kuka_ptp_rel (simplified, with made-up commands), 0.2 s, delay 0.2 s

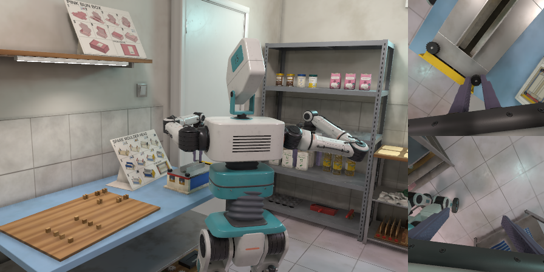R joints -59 68 84 135 99 -115 25, 220 -439 172, 0 0 -100, 0 -100 0, 128. L joints 91 10 -88 54 -91 93 41, 587 80 115, 0 0 -100, 5 100 0, 24. Torso joints 380. Base. Camera -1307 512 635, 95 -24 -19, -24 -97 3

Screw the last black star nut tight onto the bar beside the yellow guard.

L: PTP_REL {A1 -0.06, A2 0.64, A3 0.13, A4 1.09, A5 0.05, A6 -0.36, A7 -23.50}
L: GRIP(12.7)
